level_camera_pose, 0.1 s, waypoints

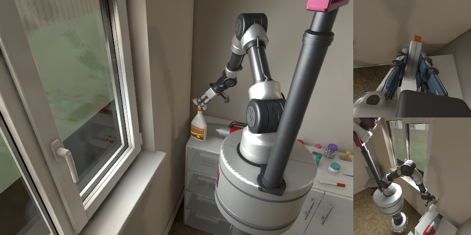R 145 710 1220, -48 79 38, 62 0 79, 24. Camera 1905, 0 55 83, 100 0 0
R536678555452579538562500579024

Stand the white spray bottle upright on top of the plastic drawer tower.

R539685559451579536559500581016
